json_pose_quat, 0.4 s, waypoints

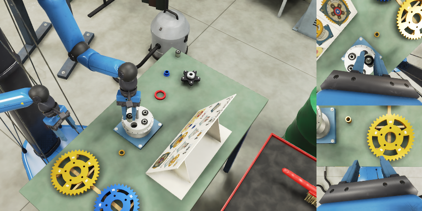R 343 -96 999, 43 -2 -90, 4 -100 4, 60. L 542 83 1046, 13 -26 -96, -90 -44 -1, 29. Base. Camera 1013 -506 2179, -28 50 -82, 86 51 1
{"right": {"position": [0.343, -0.096, 0.999], "rotation": [0.016, 0.976, 0.023, 0.218], "gripper": 0.060}, "left": {"position": [0.542, 0.083, 1.046], "rotation": [0.076, 0.838, -0.526, 0.126], "gripper": 0.029}, "base": [0.000, 0.000, 0.000]}

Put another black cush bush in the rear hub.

{"right": {"rotation": [0.015, 0.975, 0.023, 0.219]}, "left": {"position": [0.558, 0.085, 1.019], "rotation": [0.076, 0.840, -0.521, 0.127], "gripper": 0.001}}
